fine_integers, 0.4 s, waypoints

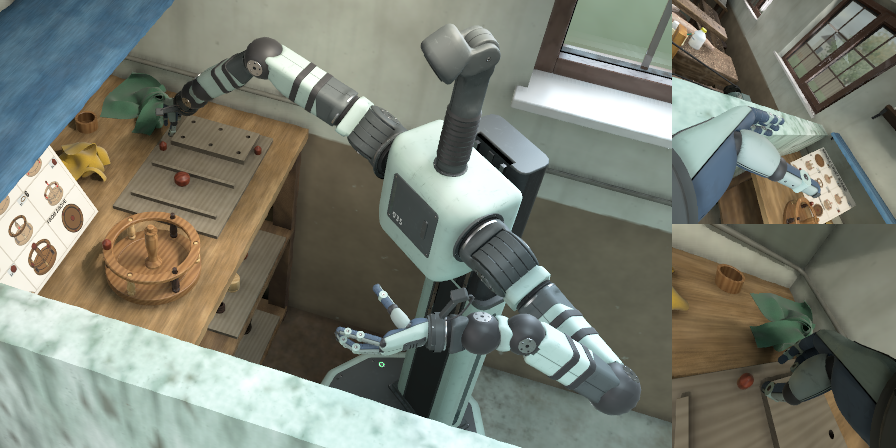R 312 -766 70, 20 -4 -98, -18 -98 0, 19, tips 12 17 104, 13 61 105, 5 37 62, -8 34 55. L 421 215 446, 34 -93 10, -92 -31 25, 81, tips 13 10 103, 18 -89 104, 3 -89 105, -11 -90 102. Base. Camera 1026 869 1553, -44 -54 -72, -83 55 9
31157,-76550,6983,30917,-2723,3231,1933,1238,1693,10430,1271,6092,10502,536,3681,6228,-849,3370,5546,42070,21512,44578,14341,-7519,13305,8060,1260,1027,10332,1775,-8898,10427,335,-8947,10526,-1057,-9013,10209,0,0,0

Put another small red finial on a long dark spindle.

31938,-75651,6742,31186,-1050,3186,1920,1248,1711,10416,1259,6093,10480,532,3690,6251,-850,3335,5595,42080,21511,44574,14335,-7521,13313,8060,1259,1026,10333,1774,-8897,10428,335,-8946,10526,-1057,-9014,10208,-17,-12,0
